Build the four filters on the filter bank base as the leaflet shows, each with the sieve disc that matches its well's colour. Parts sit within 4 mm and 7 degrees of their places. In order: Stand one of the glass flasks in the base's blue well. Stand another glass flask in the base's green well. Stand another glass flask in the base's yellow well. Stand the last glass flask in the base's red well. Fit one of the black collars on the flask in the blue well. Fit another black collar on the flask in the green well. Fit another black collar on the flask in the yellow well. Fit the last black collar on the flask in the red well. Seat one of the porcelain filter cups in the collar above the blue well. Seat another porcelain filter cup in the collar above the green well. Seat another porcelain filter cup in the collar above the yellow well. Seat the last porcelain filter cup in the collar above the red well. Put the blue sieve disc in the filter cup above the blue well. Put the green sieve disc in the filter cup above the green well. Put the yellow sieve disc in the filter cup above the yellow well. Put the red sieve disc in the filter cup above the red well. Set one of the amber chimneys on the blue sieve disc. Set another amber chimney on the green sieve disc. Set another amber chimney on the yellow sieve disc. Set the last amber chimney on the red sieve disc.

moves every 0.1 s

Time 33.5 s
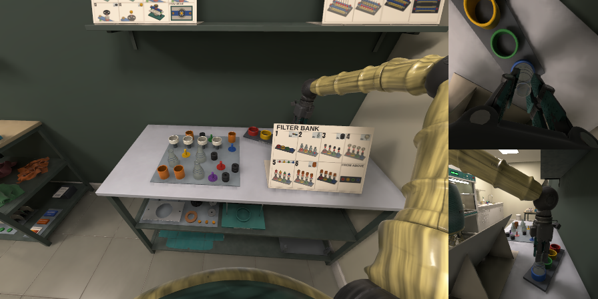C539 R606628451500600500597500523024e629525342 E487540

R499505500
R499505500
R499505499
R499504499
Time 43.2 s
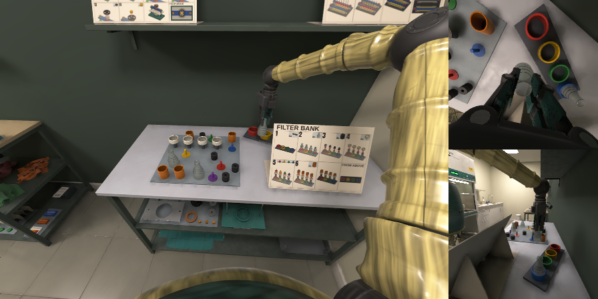C539 R559613451499600499597501523024e605511349 E487540

R549502518e518514500
R549502518e516515500
R545505516e514515501
R540509514e511515502
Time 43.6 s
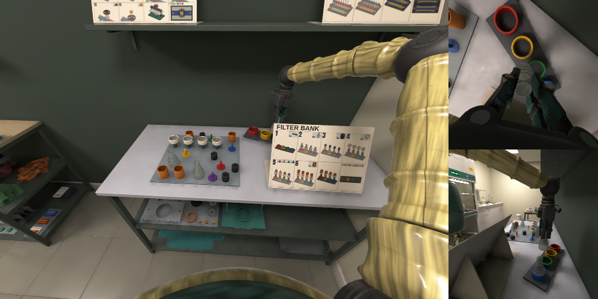C539 R580615458499600499597501523024e613518349 E487540

R531510511e508513503
R520512507
R509510503
R502507501
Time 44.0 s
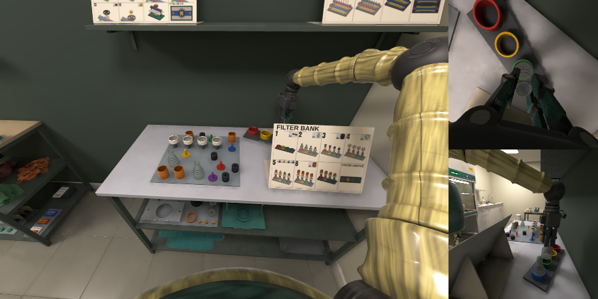C539 R588620461500600500597501523024e615523351 E487540

R499505499
R499504499
hold
R499500500
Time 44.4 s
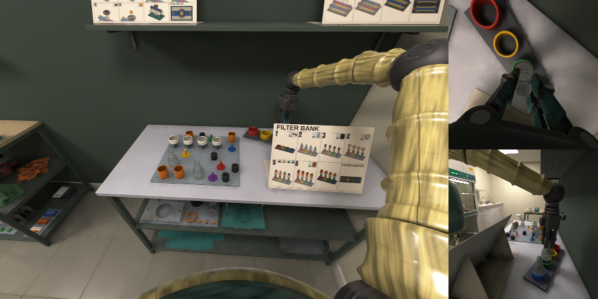C539 R588622461500600500597500523024e615524351 E487540

R499500500
hold
hold
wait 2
R499498499
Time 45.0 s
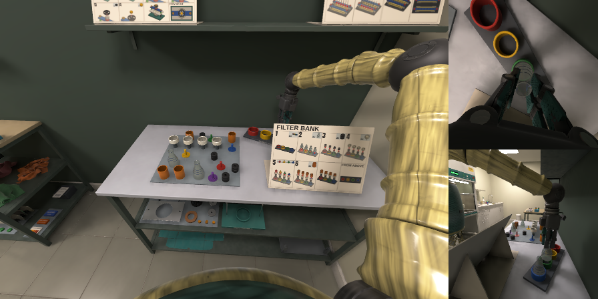C539 R588622461500600500597500523024e615524351 E487540

hold
R499498499
hold
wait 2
R499501499
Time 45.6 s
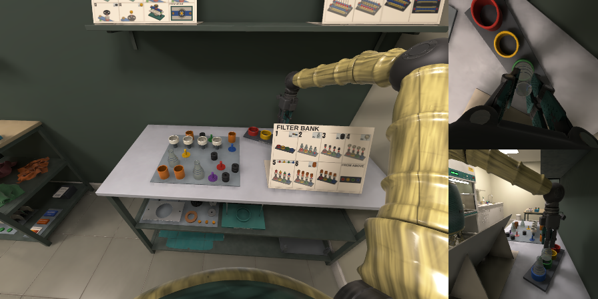C539 R588622461500600500597500523024e615523351 E487540

R500503499
R500504499
R500505499
R499505499
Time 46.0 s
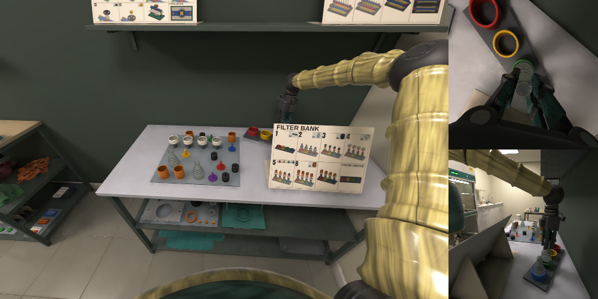C539 R588624461500600500597500523024e615524352 E487540

R499505500
R499504500
R500504499
R500505499
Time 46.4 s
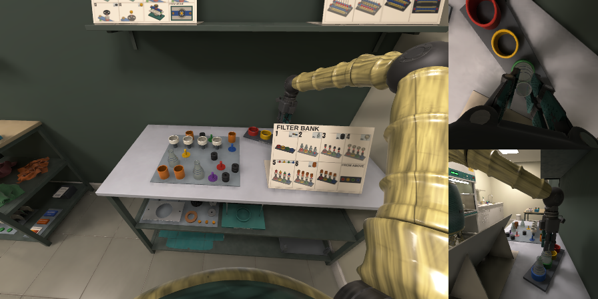C539 R588626461500600500597500523024e615525352 E487540

R499505499
R499505500
R499505500
R499505499
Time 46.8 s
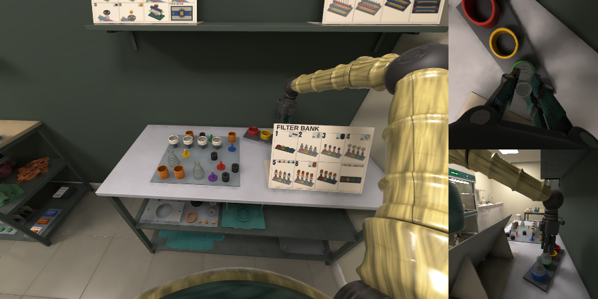C539 R588629461500600500597500523024e615526353 E487540

R499505499
R500504500
R500504500
R499505499e502504501
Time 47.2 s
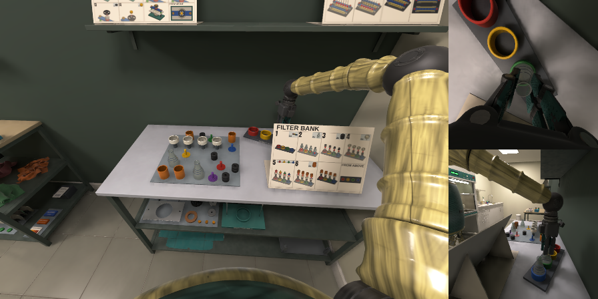C539 R588631461500600500597500523024e614527353 E487540

R499505499e502504501
R500505499e501503501
R500504500e500503501
R499499499
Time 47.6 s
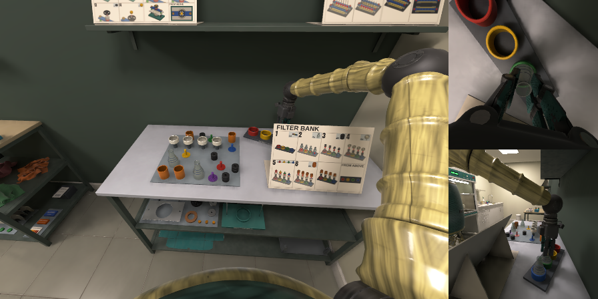C539 R588633461500600500597500523024e615528354 E487540

hold
R500499500
hold
hold
hold
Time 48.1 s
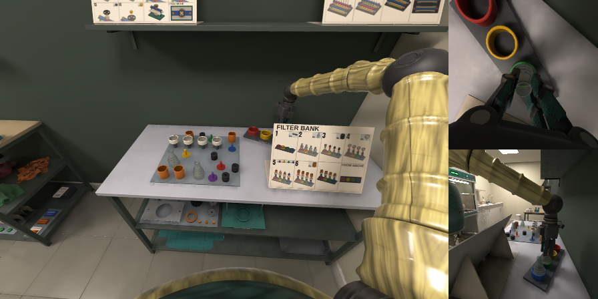C539 R588633461500600500597500523024e615528354 E487540

R500498499500500500522
R500497499
R499491500
R498483500
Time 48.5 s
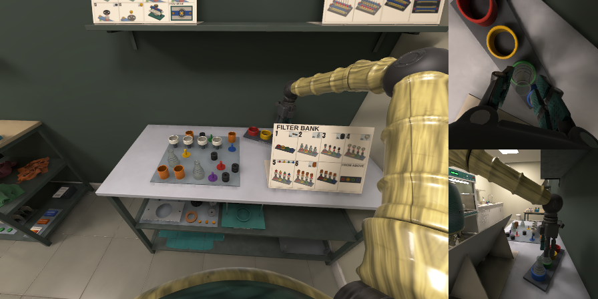C539 R588632461499600500597501523046e615528353 E487540

R495474499
R489471496
R474477491
R459487486e489483497
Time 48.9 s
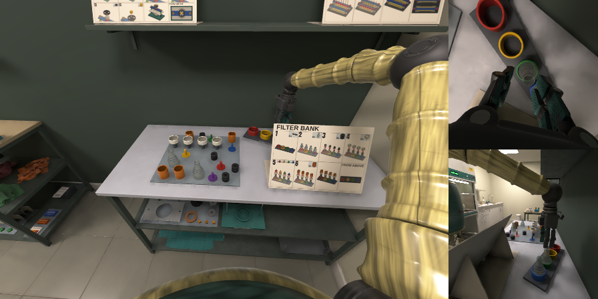C539 R583621459499600500597501523046e613521351 E487540

R450494482e486483499
R449498479e485484499
R449500477e483484499
R450500475500500500500e483485499
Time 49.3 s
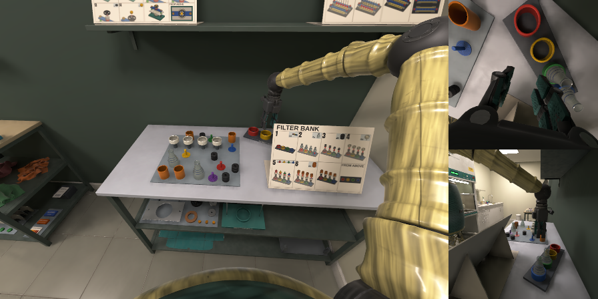C539 R561620451500600500597500523046e607514350 E487540

R450499474e483485499
R451500473e482485499
R451499472e480485499
R452500471e479486499
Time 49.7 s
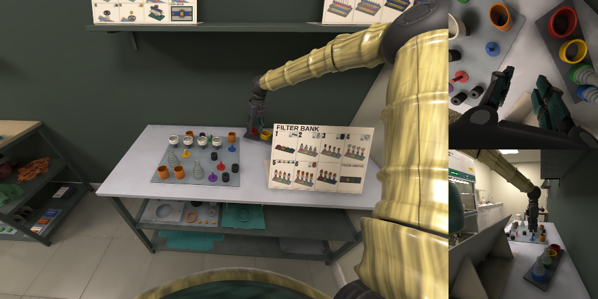C539 R540620439500600500597500523046e598507350 E487540

R453500470e478486499
R453500470e477486499
R453500470e476487499
R454500469e475488498
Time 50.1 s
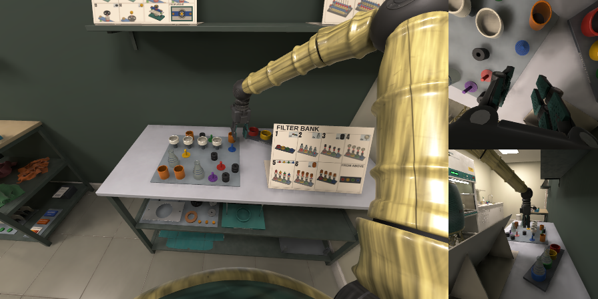C539 R520621426500600501597500523046e588501349 E487540

R455500468e474488498
R455500468e473488498
R455499468e472488497
R455500467e471489497
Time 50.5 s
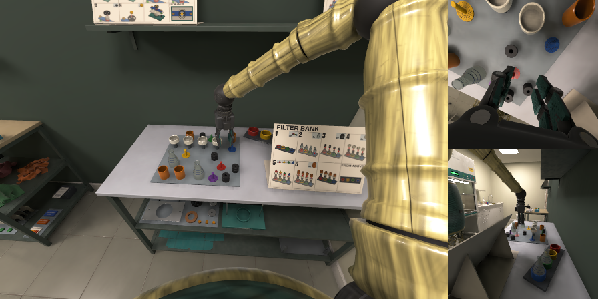C539 R500621412500600500597500523046e575495348 E487540

R455500467e470490496
R456501466e468491496
R459502468e470492496
R463502471e472494496
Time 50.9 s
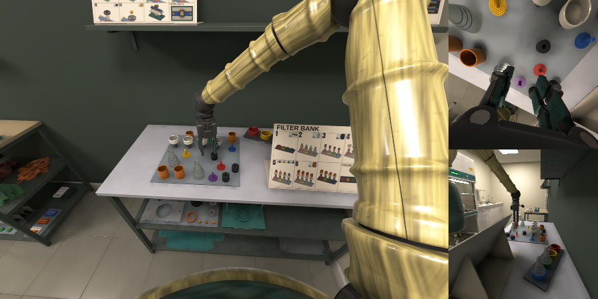C539 R482622398500600500597499523046e562490346 E487540

R469505476e475497498
R477507482
R486507489
R493507494
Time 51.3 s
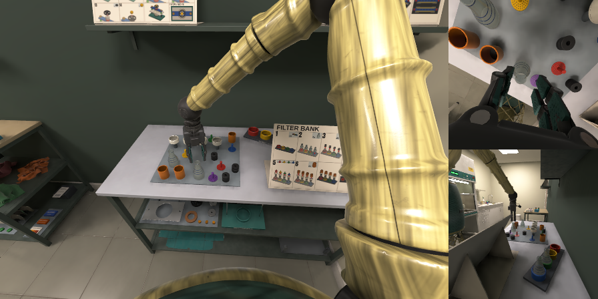C539 R471624390500600500597499523046e552489345 E487540

R498504498
hold
R500500500
hold
hold
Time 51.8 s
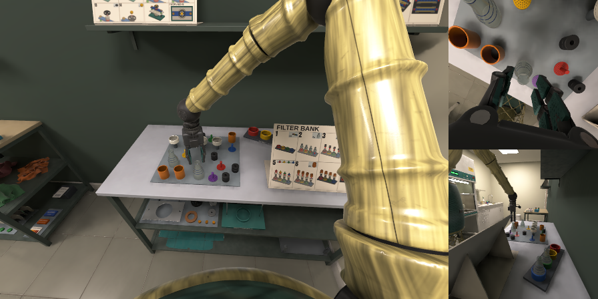C539 R471625389500600500597500523046e551490346 E487540

hold
hold
R501501500
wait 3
R500507500
